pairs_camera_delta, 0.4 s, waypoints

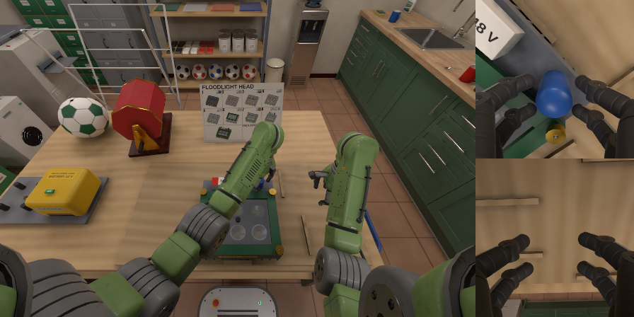R 315 130 708, 0 62 79, 1 -79 62, 52, tips 18 -34 147, 18 33 147, -18 34 147, -18 -34 147. L 88 91 766, 0 62 78, 71 -55 44, 42, tips 19 29 146, 18 -29 147, -18 -29 146, -18 29 146. Base. Head 0 52. Camera 784, 0 -62 -79

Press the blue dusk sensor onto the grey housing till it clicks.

R: position x=+0 y=+0 z=+0 grip=+1 thumb thumb_x=+0 thumb_y=+0 thumb_z=+0 index index_x=+0 index_y=+0 index_z=+0 middle middle_x=+0 middle_y=+0 middle_z=+0 ring ring_x=+0 ring_y=+0 ring_z=+0 | L: position x=-22 y=-30 z=-39 grip=+7 thumb thumb_x=+0 thumb_y=+5 thumb_z=+0 index index_x=+0 index_y=-4 index_z=+0 middle middle_x=+0 middle_y=-5 middle_z=+0 ring ring_x=+0 ring_y=+6 ring_z=+0 | base forward=+0 left=+0 turn_left=+0.0
